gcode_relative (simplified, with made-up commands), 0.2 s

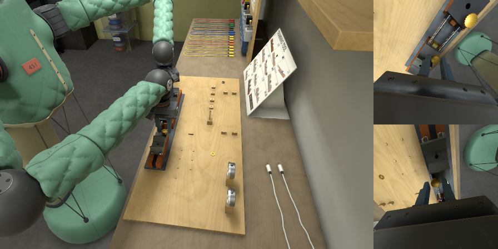R 663 -105 100, 0 -1 -100, -100 -1 0, 30. L 628 122 101, 1 1 -100, -90 -43 -1, 24. Base. Camera 866 -743 720, -13 73 -67, 99 15 -3

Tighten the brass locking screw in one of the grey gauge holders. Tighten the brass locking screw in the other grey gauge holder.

T1 G91 G1 X0.2 Y0.5 Z-0.3 A0.0 B0.0 C0.0 S32.4
T2 G91 G1 X0.3 Y0.4 Z-0.2 A0.0 B0.0 C0.0 S35.6
